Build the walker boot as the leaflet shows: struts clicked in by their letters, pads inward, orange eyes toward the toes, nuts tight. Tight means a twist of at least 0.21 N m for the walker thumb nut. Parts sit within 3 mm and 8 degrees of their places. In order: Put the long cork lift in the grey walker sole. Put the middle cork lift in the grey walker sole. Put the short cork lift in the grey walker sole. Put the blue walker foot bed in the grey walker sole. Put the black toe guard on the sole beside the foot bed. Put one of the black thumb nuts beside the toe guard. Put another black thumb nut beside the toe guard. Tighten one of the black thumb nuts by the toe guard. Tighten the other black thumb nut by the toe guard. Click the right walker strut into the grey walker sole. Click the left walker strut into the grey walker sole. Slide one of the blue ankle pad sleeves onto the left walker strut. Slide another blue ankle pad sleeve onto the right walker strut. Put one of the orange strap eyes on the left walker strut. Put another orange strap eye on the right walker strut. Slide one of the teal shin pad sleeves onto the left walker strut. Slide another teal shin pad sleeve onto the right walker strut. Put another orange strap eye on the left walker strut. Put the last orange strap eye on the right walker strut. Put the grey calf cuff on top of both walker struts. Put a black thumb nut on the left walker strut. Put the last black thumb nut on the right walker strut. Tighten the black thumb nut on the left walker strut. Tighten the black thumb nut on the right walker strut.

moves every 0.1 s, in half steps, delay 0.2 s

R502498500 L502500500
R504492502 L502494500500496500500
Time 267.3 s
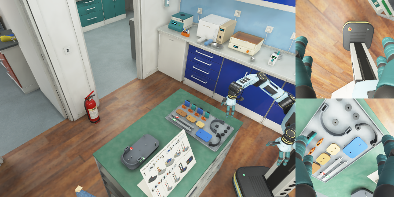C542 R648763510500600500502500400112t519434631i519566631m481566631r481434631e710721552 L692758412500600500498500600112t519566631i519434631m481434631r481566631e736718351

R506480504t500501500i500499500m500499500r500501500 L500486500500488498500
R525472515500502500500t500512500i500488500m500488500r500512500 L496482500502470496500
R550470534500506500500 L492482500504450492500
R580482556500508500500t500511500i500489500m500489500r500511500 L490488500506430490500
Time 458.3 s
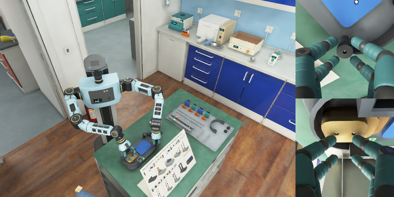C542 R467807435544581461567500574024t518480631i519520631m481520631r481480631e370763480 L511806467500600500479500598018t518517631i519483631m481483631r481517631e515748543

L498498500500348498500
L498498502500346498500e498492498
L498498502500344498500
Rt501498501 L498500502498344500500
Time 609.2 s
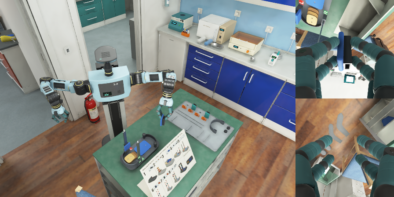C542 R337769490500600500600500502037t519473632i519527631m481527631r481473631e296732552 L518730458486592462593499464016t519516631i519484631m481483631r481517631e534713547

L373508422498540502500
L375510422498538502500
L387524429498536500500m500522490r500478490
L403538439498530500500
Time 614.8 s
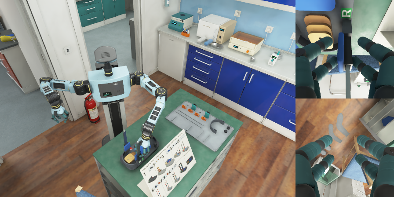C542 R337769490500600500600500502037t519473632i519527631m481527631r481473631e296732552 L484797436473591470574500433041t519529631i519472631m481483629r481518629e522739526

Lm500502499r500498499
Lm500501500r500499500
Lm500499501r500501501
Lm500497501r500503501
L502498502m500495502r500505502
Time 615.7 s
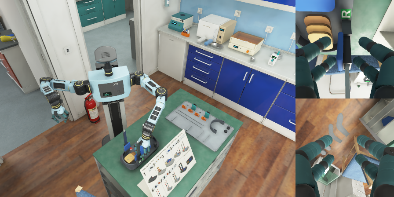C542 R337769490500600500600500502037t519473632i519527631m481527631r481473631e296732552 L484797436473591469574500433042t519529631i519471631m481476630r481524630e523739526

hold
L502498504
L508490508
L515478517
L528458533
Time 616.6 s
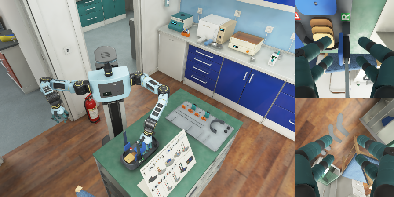C542 R337769490500600500600500502037t519473632i519527631m481527631r481473631e296732552 L490788443473591469574499433035t519525631i519474631m481474631r481526631e529735533

L588470580506530494500i500505500m500505500r500495500
L600500587506536492500t500499500i500501500m500501500r500498500
L606516591508540492500t500495499i500508498m500508498r500492498
L608522593508540490500t500499500i500501500m500501500r500499500
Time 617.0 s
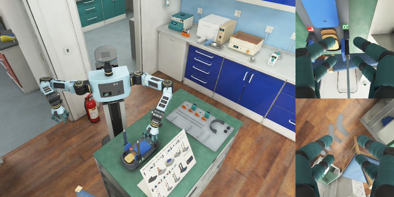C542 R337769490500600500600500502037t519473632i519527631m481527631r481473631e296732552 L501781453472592474566498425026t519520631i519478631m481479631r481521631e535731540

L608524595508542490500t500496499i500507498m500507498r500493498
L606524595506542490500t500501501i500499501m500499501r500502501
L606524595506542490500
L606524593504540490500
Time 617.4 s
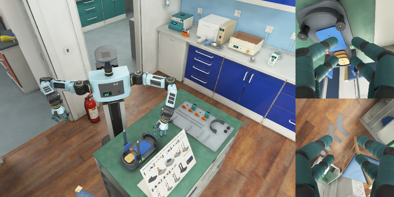C542 R337769490500600500600500502037t519473632i519527631m481527631r481473631e296732552 L520785470472595484545498410018t519517630i519483630m481483630r481516630e542734555

L606522593505540488500t500501500r500502500
L606524593505540488500
L604524595505540488500
L604524595503540488500
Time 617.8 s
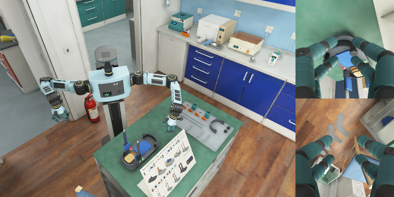C542 R337769490500600500600500502037t519473632i519527631m481527631r481473631e296732552 L535788483474596491526498403022t519519631i519481631m481481631r481519631e545735563

L604522595503540488500
L606522593503542488500
L604524593503542488500
L604524593501540488500
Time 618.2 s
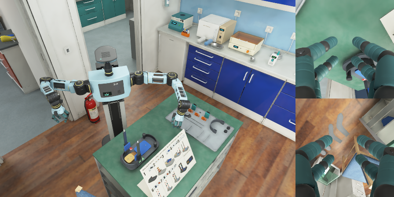C542 R337769490500600500600500502037t519473632i519527631m481527631r481473631e296732552 L552792498479598497504498400022t519519631i519481631m481481631r481519631e546737573

L604522593498540490500
L606522595499540488500
L604522595499540488500
L604522595499540488500
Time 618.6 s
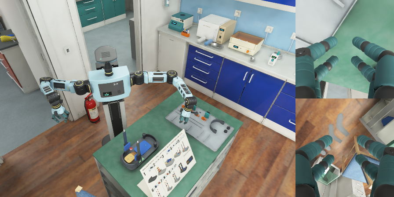C542 R337769490500600500600500502037t519473632i519527631m481527631r481473631e296732552 L569796513485599501480498402022t519519631i519481631m481481631r481519631e546738581

L602522593496540490500
L602522593496540490500
L602522593495540488500
L604524595495540488500
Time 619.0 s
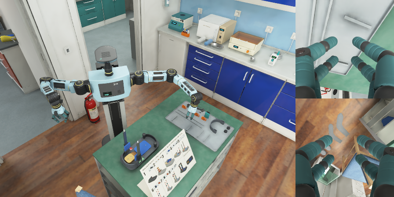C542 R337769490500600500600500502037t519473632i519527631m481527631r481473631e296732552 L589800530491600502456498410022t519519631i519481631m481481631r481519631e545738588

L602528593495538488500
L590538584496534490500
L573548567496528492500
L550550544498520492500
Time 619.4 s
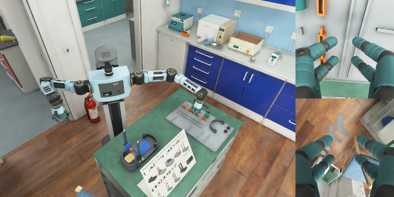C542 R337769490500600500600500502037t519473632i519527631m481527631r481473631e296732552 L604804543496600501440498420022t519519631i519481631m481481631r481519631e545739589

L527544525
L512528511
hold
hold
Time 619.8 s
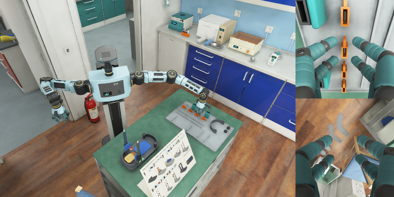C542 R337769490500600500600500502037t519473632i519527631m481527631r481473631e296732552 L612813551499600500431500428022t519519631i519481631m481481631r481519631e546741585

hold
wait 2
L496498500
L494498498
hold
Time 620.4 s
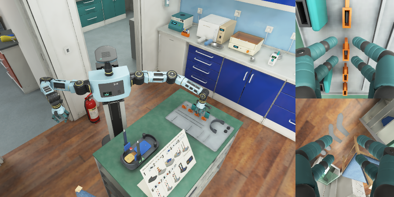C542 R337769490500600500600500502037t519473632i519527631m481527631r481473631e296732552 L612813551500600500431500428022t519519631i519481631m481481631r481519631e546741585

hold
hold
L498506502
L498514502
L498526502
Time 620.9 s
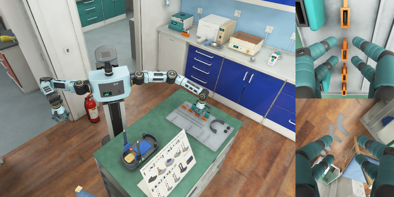C542 R337769490500600500600500502037t519473632i519527631m481527631r481473631e296732552 L612813550500600500431500428022t519519631i519481631m481481631r481519631e546741585

L500534500
L500534500
L498528500
L498516502
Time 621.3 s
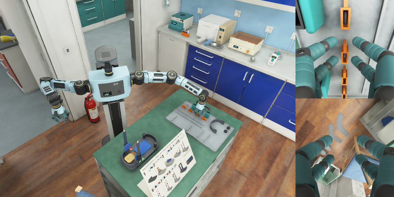C542 R337769490500600500600500502037t519473632i519527631m481527631r481473631e296732552 L612818550500600500431500428022t519519631i519481631m481481631r481519631e546742583

L498508502
hold
Lt500495500i500505500m500505500r500496500
hold
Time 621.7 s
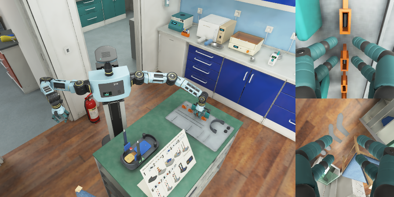C542 R337769490500600500600500502037t519473632i519527631m481527631r481473631e296732552 L612821550500600500431500428022t519519631i519481631m481481631r481519631e546743582

Lt500495500i500505500m500505500r500496500
Lt500495500i500505500m500505500r500496500
Lt500495500i500505500m500505500r500496500
Lt500495500i500505500m500505500r500495500
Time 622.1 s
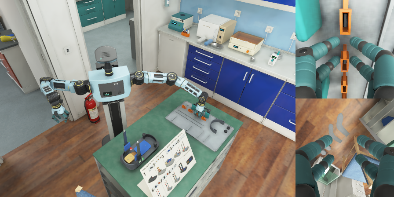C542 R337769490500600500600500502037t519473632i519527631m481527631r481473631e296732552 L612821550500600500431500428014t519515631i519485631m481485631r481516631e546743582

Lt500495500i500505500m500500499r500501500
Lt500495500i500505500m500500499r500501500
Lt500495500i500505500
Lt500499499i500502499m500505499r500495499
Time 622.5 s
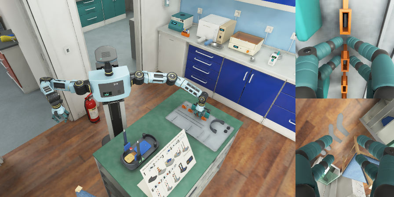C542 R337769490500600500600500502037t519473632i519527631m481527631r481473631e296732552 L612821550500600500431500428003t519509631i519490631m481487632r481515632e546743582

L498496502t500497498i500507497m500510497r500490497
L498488502i500506497m500509498r500491497
L498476502t500498499i500503498m500506498r500494498
L498458502
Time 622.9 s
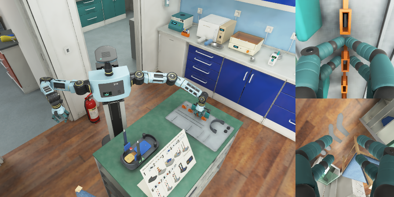C542 R337769490500600500600500502037t519473632i519527631m481527631r481473631e296732552 L612821550500600500431500428000t519506631i519493631m481488631r481514631e546743582

L498444502
L498442502
L498454502
L498470502
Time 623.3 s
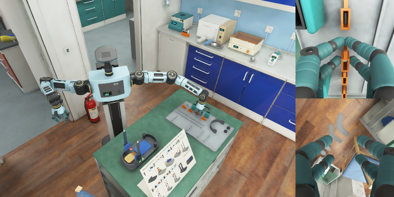C542 R337769490500600500600500502037t519473632i519527631m481527631r481473631e296732552 L612813550500600500431500428000t519506631i519493630m481488631r481514631e546741586

hold
hold
hold
hold
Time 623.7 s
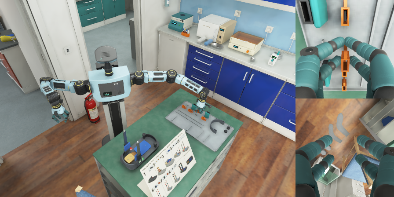C542 R337769490500600500600500502037t519473632i519527631m481527631r481473631e296732552 L612809550500600500431500428000t519506631i519493630m481488631r481514631e546740587

L496486500
L490470496500498500500
L471448485500492500500
L447434472500486500500
L420432454500478500500
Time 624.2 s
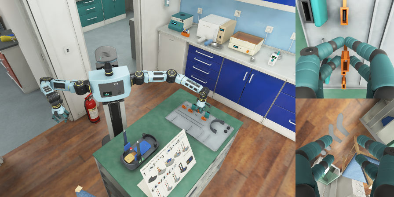C542 R337769490500600500600500502037t519473632i519527631m481527631r481473631e296732552 L611807550500600500431500427000t519506631i519493630m481488631r481514631e546740587

L399436443500470502500
L385442435500466502500
L379444430500464502500
L379446428500464502500
